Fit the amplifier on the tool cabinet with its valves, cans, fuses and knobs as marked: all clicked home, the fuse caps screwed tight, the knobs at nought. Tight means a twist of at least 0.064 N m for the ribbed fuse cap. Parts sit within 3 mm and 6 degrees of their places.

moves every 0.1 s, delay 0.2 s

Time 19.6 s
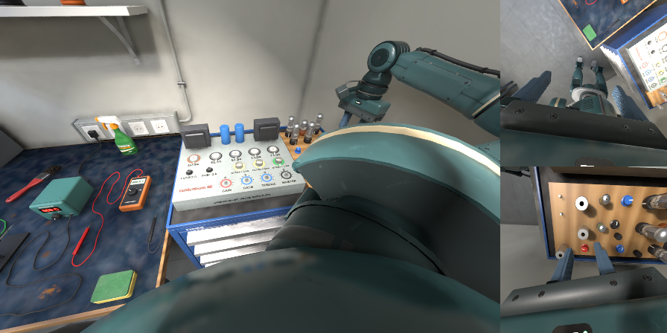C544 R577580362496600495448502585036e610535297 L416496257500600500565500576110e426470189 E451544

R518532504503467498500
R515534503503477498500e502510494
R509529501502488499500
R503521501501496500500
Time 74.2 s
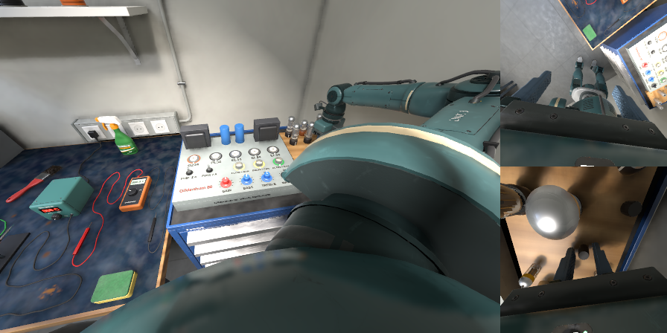C544 R572609386501600498585500553031e599532321 L416496257500600500565500576110e426470189 E451544

hold
hold
hold
hold
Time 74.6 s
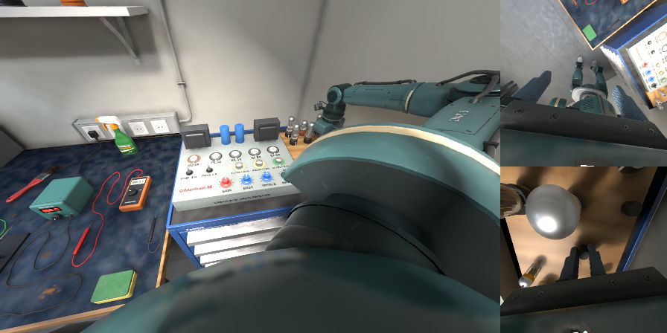C544 R572609386501600498585500553017e599532321 L416496257500600500565500576110e426470189 E451544

R500499500500500500495
hold
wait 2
R498489499
R494478498500497500500
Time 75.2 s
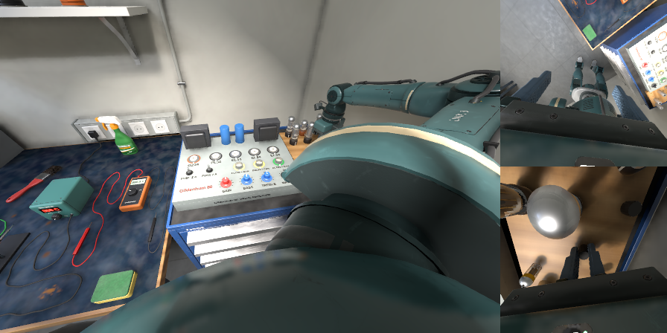C544 R572609386501600498585500553017e599532321 L416496257500600500565500576110e426470189 E451544

R482473494500485500500
R470473490500472500500e501503499
R462478488500462500500
R459483487500457500500
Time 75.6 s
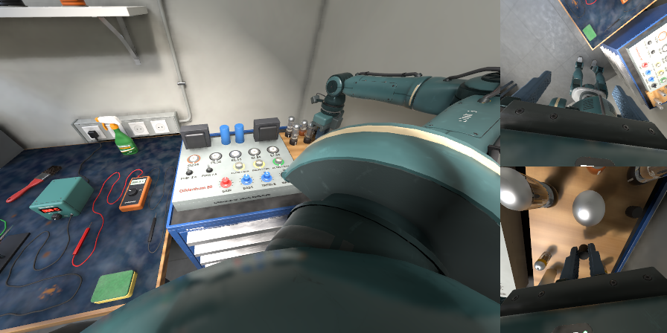C544 R567599385501600499576500565017e600531319 L416496257500600500565500576110e426470189 E451544

R458488486500456500500
R456491485500456500500
R455493485499456500500
R455494485499456500500
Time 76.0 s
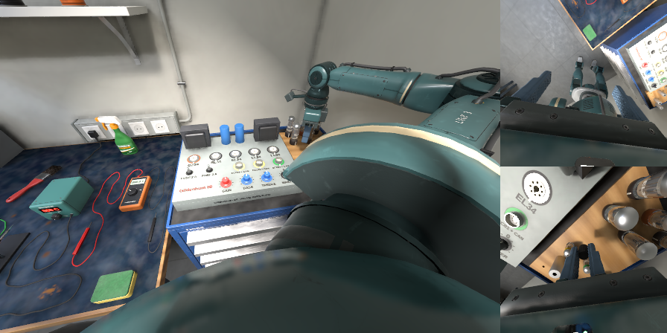C544 R549592378502600499522500598017e599532322 L416496257500600500565500576110e426470189 E451544

R455495485500456500500
R455496485500455500500
R455496485500456500500
R454497484500456500500
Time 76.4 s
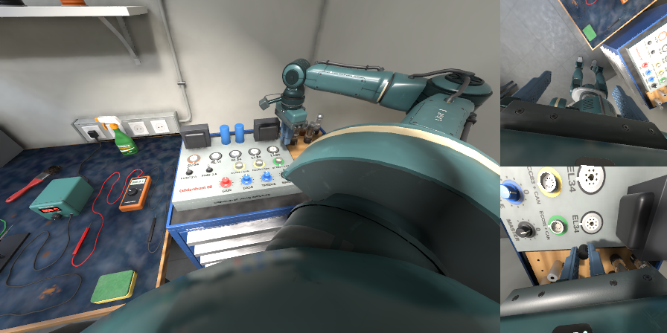C544 R532590373502600500464501593017e593534330 L416496257500600500565500576110e426470189 E451544

R454498485500456501500
R454498485499456501500
R454498484499456500500
R454499485500456500500e463508522
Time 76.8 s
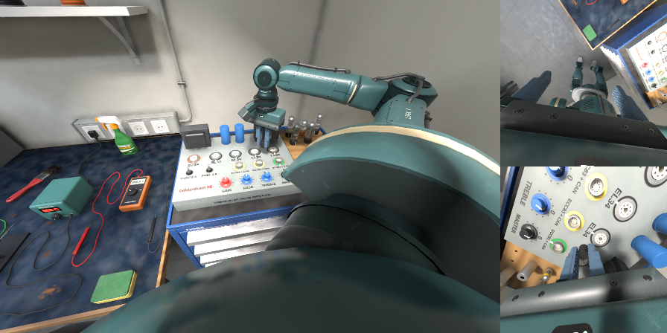C544 R512588366502600500413502550017e582539340 L416496257500600500565500576110e426470189 E451544

R454500485500456500500e460506520
R454499485500455501500
R455500485500456501500
R455500485500456500500
